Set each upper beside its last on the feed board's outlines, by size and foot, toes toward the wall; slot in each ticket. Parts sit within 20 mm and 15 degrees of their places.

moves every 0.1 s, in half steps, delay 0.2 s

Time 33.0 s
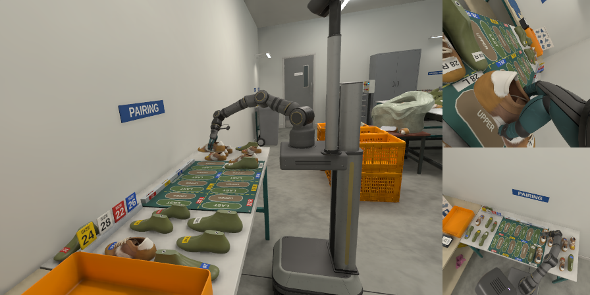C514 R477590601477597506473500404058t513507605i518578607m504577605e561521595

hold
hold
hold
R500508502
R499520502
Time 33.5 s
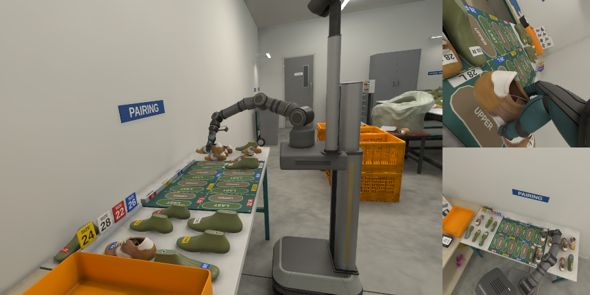C514 R474592601476597507473500404058t513507605i518578607m504577605e559525595

R499544502500498500500
R499562502
R500572502
R500570502
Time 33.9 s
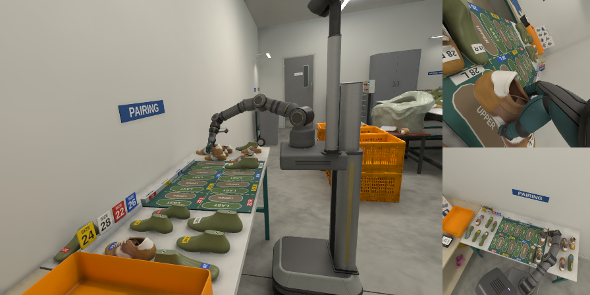C514 R474596602476597507473500404058t513507605i518578607m504577605e558526595

R500560500
R500550500
R500536500
R500524500t501512499m499490499
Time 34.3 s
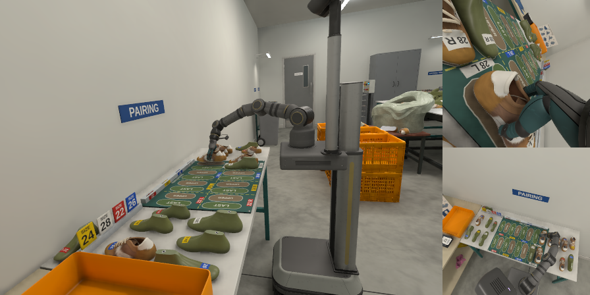C514 R474607602477597506474500403058t513507605i518578607m504577605e556533595

R500512500
hold
hold
Rt500509500i500499501m500493500
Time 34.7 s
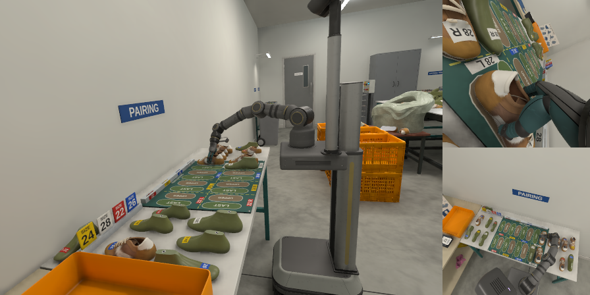C514 R474611602476597506474500403058t514507605i517578607m503577605e556536596

R500498500t500503500m500498500
Rt500499500i500500499m500501500
R500498502t500499500i500501500m500501500
R500490502t500499500m500502500
R500476500t500498500i500503500m500502500
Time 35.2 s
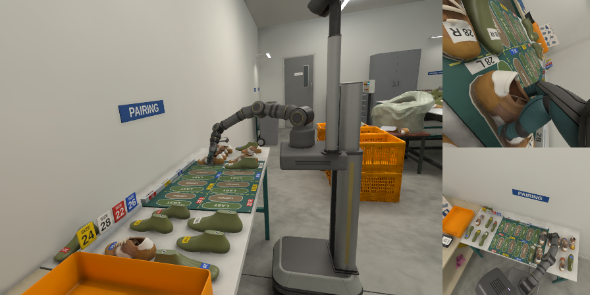C514 R474611602476597506474500403060t514506605i517579607m503577605e556536596

R500450500t500494500i500503499m500505500
R504426501t500491500i500505499m501504500
R517406510t499493500i500506498
R536398522i500505499
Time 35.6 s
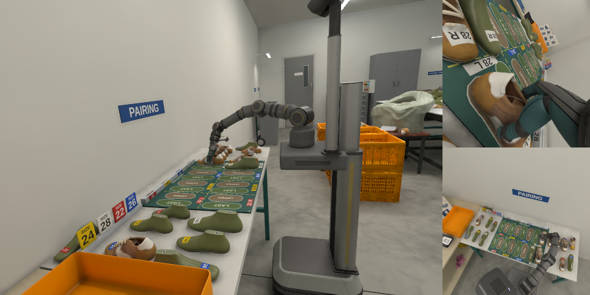C514 R474608602476597506474500404065t514503605i517581607m502580605e556534596

R563410540i500502499
R588430557i500500499
R607454569i500498500
R615472573500498498500e571446522
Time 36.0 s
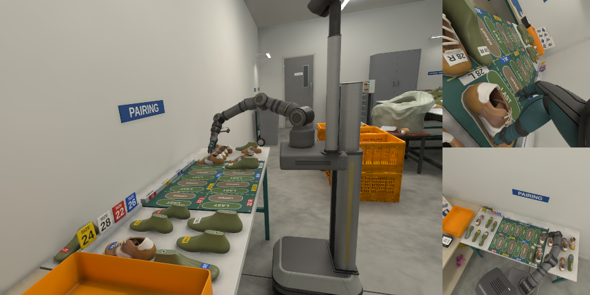C514 R479593605476597507474500404075t513496605i517585606m503583605e562523597

R619486574e566458519
R619494576500496498500
R620498578
R620500578
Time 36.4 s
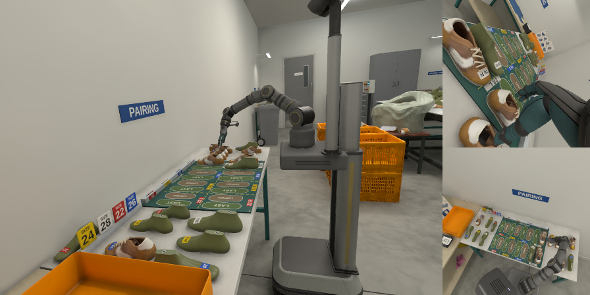C514 R496587616476597507474500403075t513496605i517583605m503583605e573514600

R619500576
R619500576500498500500
R619502576
R619510576500498498500
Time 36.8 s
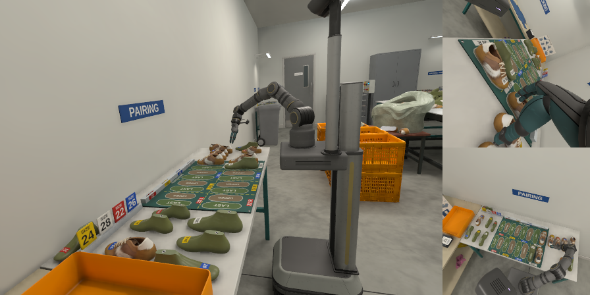C514 R515587628476597506475500403075t513496605i517583605m503583605e583510603

R615524573500498498500
R607540569
R586556555
R563564538
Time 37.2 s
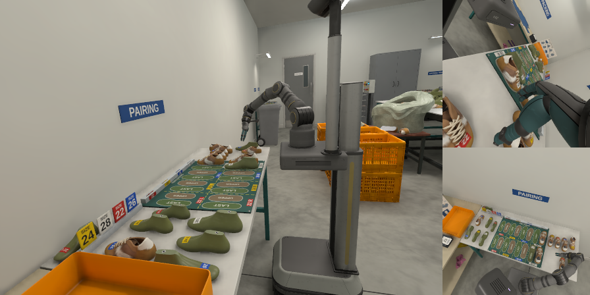C514 R534588640476597506476500403075t513496605i517583605m503583605e592511607

R534558523
R517544510
R505526505
hold
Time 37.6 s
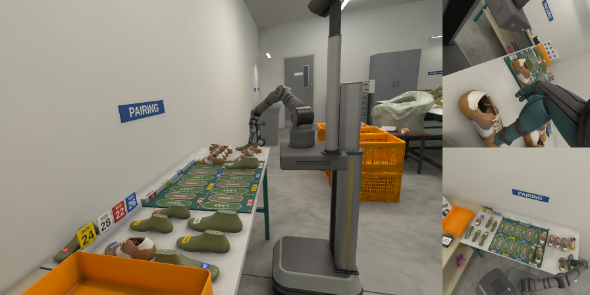C514 R546598647476597505477500403075t513496605i517583605m503583605e596517611

R500504500
hold
hold
R498508499i500499500
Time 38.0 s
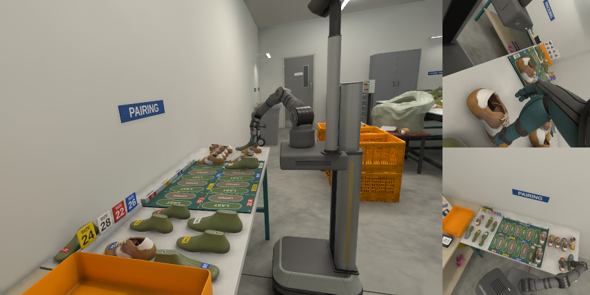C514 R547601648477597506477500403075t513496605i517583605m503583605e596518612

R498520499t500510501i500494501m500497500
R498538499t500501500i500499500m500498500
R498552500t500507501i500496501m500497500
R498556500t501519500i500487501m500493500
R498550500t500500499i501500500m500499500
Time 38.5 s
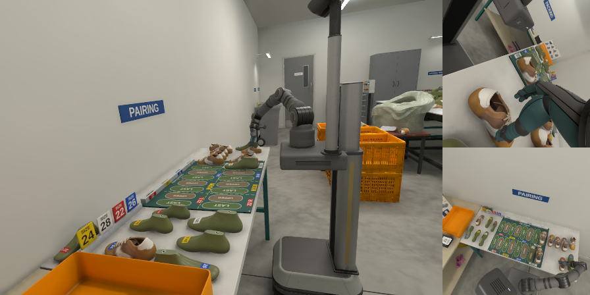C514 R547604648477597506477500403067t513501605i517580606m503581605e595520612

R498538500t500508500i500495500m500496500
R500526500t499488499i500507499m500503500
R500514500i500505499
Rt500491499
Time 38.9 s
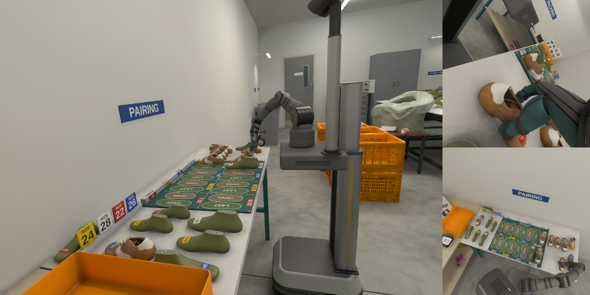C514 R547612648477597506477500403056t513508605i518575607m504577605e594525614

Ri500502499
hold
hold
hold
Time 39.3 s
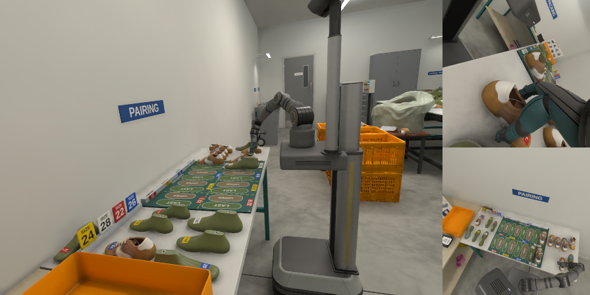C514 R547614648477597506477500403068t513499605i518580605m503580605e594526615

Rt500504500i500495500m500495500
hold
Ri500495500m500495500
Rt500503500i500495500m500495500
Rt500503500i500495500m500495500
Rt500503500i500495500m500495500
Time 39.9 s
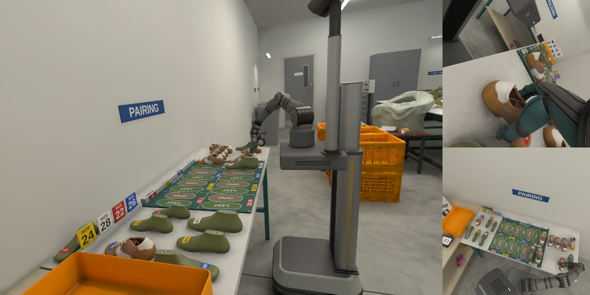C514 R547614648477597506477500403060t513503605i518575605m504575605e594526615

Rt500503500i500495500m500495500
Rt500504500i500495500m500495500
Ri500495500m500495500
Rt500500499i500495500m500495500
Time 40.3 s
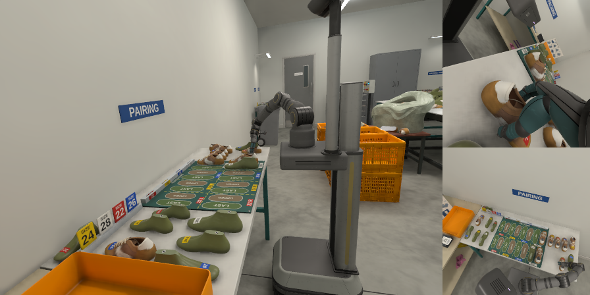C514 R547614648477597506477500403051t513506605i518569605m504569605e594526615

Rt500503500i500499500m500499500
Rt500509499i500497499m500499499
Rt500516499i500494499m500498499
Ri500493499m500496499
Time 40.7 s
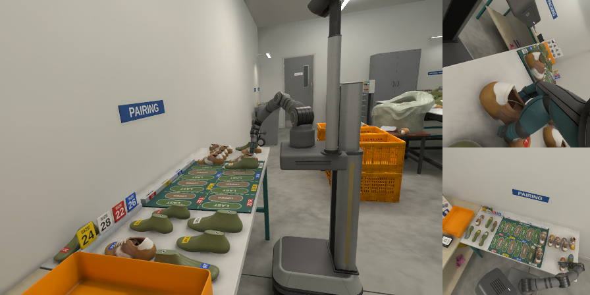C514 R547614648477597506477500403047t513505604i518565605m504565606e594526615

R498494499t501515499i500490499m500493499
R500482498
R498460499
R500432500
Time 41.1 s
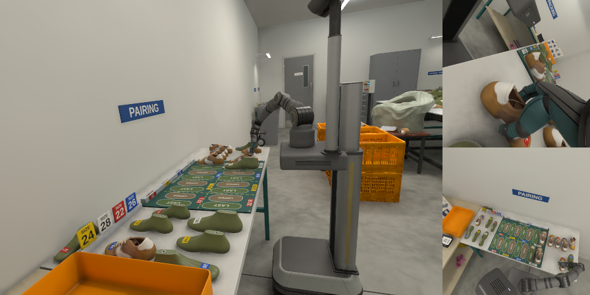C514 R547614648477597506477500403045t513509604i518565605m504566605e594526615

R490410494
R474398486
R447402470
R417420454
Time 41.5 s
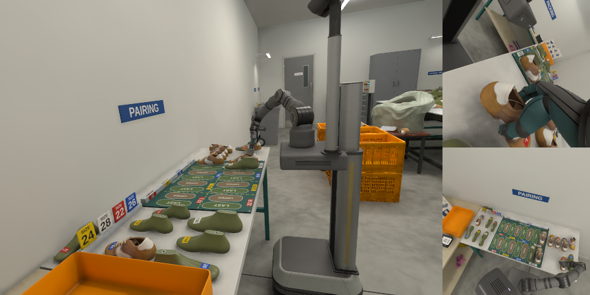C514 R547605648477597506477500403044t513508604i518565605m504566605e595521613

R395442441500500500500
R381464434
R374482430500502500500
R372492430
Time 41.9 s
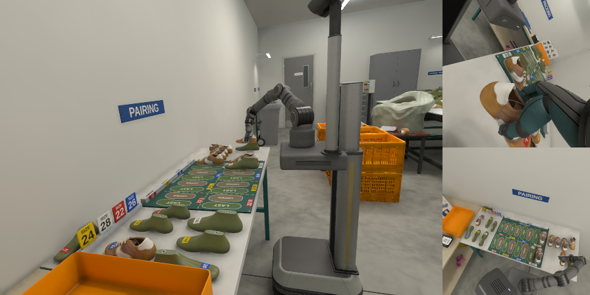C514 R536591642477597506477500403044t513508604i518565605m504565605e592513608

R372498430500502502500
R372502430500502502500
R381506434
R393512442
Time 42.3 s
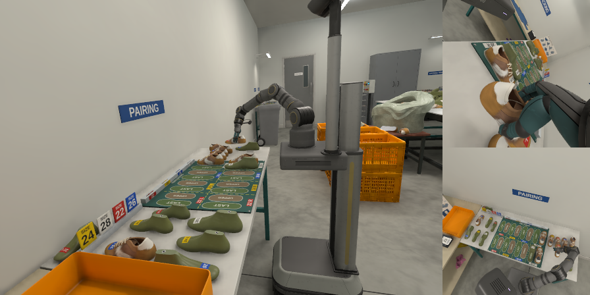C514 R516589631477597506476501403044t513508604i518565605m504565605e583513605

R419516454500502500500
R445520470
R469518483
hold
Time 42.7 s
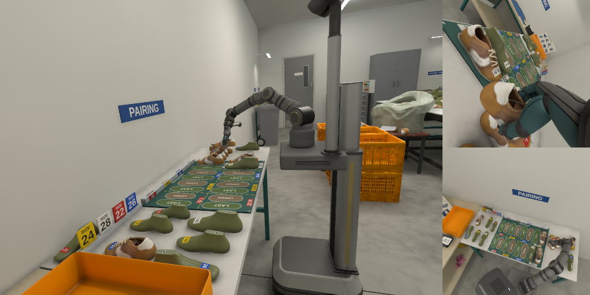C514 R498591622477597507475501403044t513508604i518565605m504565605e573518603

hold
hold
hold
B500502500
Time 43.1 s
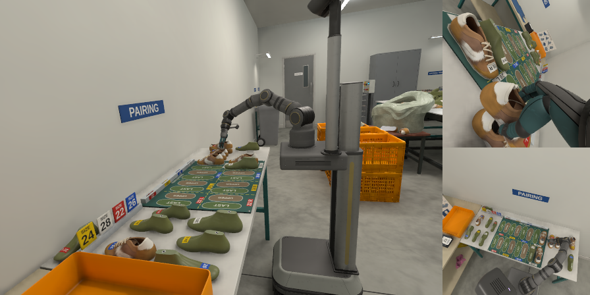C514 R494593620477597507475501403044t513508604i518565605m504565605e570520602

B501507500
B502515500
B503523500
B503531500
B504538500
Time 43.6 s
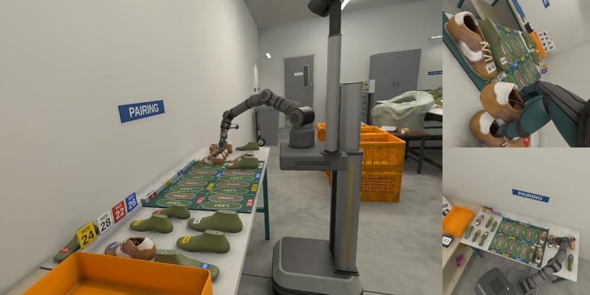C514 R493593617477597507475500403044t513508604i518565605m504565605e569520600

B505545500
B506551500
B506557500
B507562500
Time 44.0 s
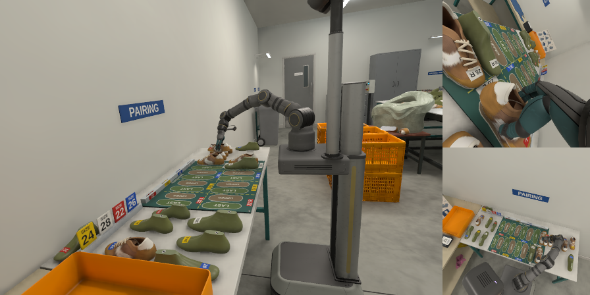C514 R488593603477597507475500403044t513508604i518565605m504565605e564520585

B507566500
B508569500
B508572500
B508574500
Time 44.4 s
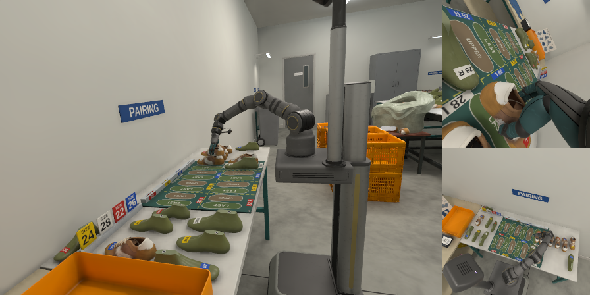C514 R478593579477597507475501403044t513508604i518565605m504565605e554520562

B508574500
B508574500
B508573500
B508571500
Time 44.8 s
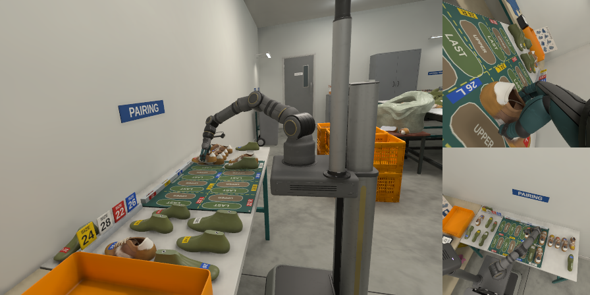C514 R467593550477597507475501403044t513508604i518565605m504565605e543520533

Rt502515499i499491499 B508568500
B507564500
B507559500
B506554500
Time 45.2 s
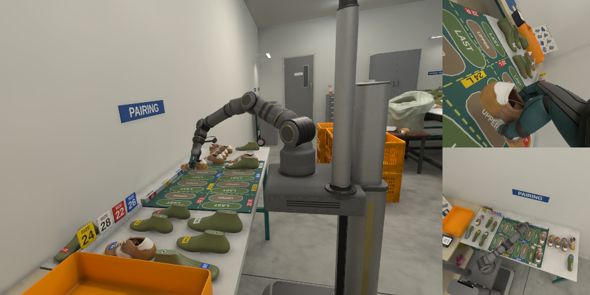C514 R456593522477597507475501403044t513508605i518565605m504565605e532520505

B505548500
B504542500
B504535500
B503527500
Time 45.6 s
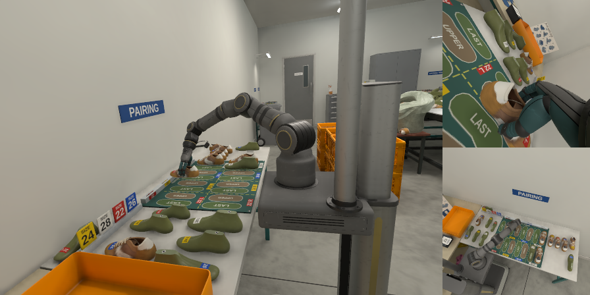C514 R448593501477597507475501403044t514508605i517565606m503565605e524520484

B502519500
B501511500
Rt500515498i500490498
hold
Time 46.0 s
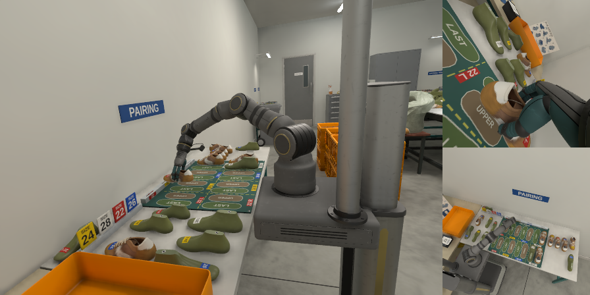C514 R443593489477597507475501403044t514508605i517565606m503565605e520520472

hold
hold
hold
R500508500
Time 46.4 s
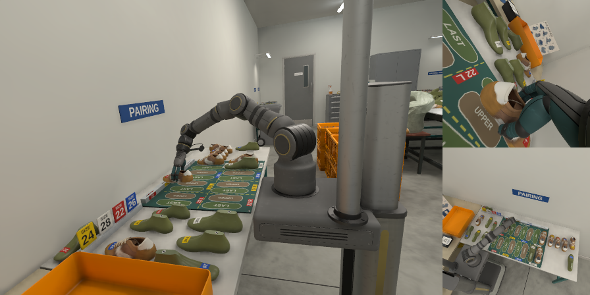C514 R443593489477597507475501403044t514508604i518564605m503565605e519520471

R500522500
R498544500498500499500
R498562499
R498570499t499515499
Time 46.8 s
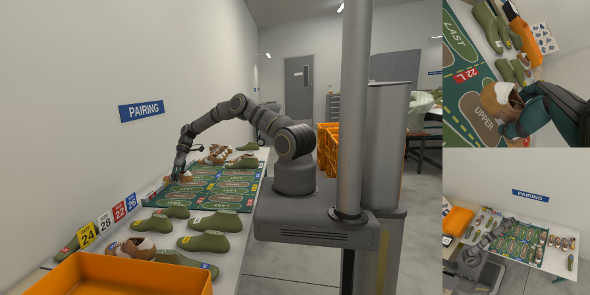C514 R443594489477597507475501403044t514508604i518564605m503565605e519521472

R500570498
R502562500
R502552500
R500536502t501516499i500492499
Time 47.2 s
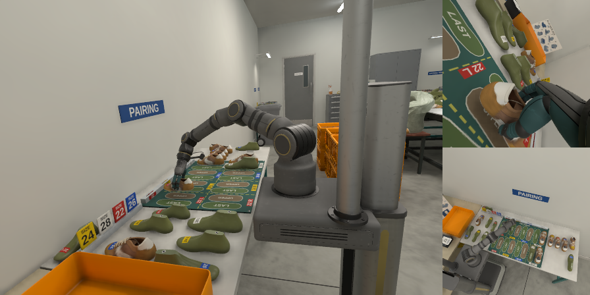C514 R443604489477597505475500403044t512508604i518564605m503565605e517527473

R500524500
hold
hold
R500500500
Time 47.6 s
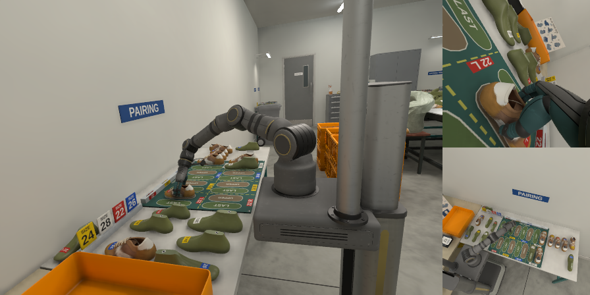C514 R443611489477597506475500403044t512508605i518564605m503565606e516531474

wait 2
R500498500t501512499i499493499m500496499
Rt500504500i500498500m500498500
Rt500499500i500501500m500501500
R500496500t500499500i500501500m500501500
